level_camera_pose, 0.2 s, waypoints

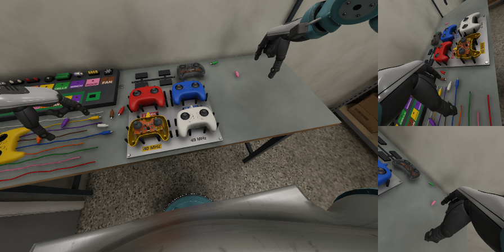R 248 257 385, 0 100 0, -20 0 98, 56, tips 15 -1 124, 15 95 126, 6 43 74. L -328 292 180, -3 100 -5, -54 -6 -84, 56, tips 15 1 124, 16 -95 125, 6 -44 74. Base. Camera 399, 0 86 51, 100 0 0
R562564346500600500480500598056t500500500i500500500m500500500 L418573295497600495446494416056t500500500i500500500m500500500 B500500500

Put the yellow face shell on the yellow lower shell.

L404573294496600496434495425056m500501500
